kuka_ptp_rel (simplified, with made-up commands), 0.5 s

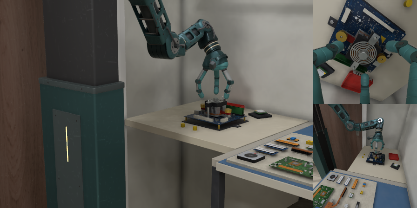R joints -9 27 77 -42 -107 -92, 521 -4 111, 0 0 -100, 3 100 0, 85, tips 0 -51 152, 44 25 152, -44 25 152. Torso joints 768. Base. Camera -990 -1037 496, 73 64 -23, 66 -75 -1

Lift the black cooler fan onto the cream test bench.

PTP_REL {A1 0.64, A2 1.47, A3 -8.44, A4 1.53, A5 4.31, A6 5.66}
GRIP(85.1)
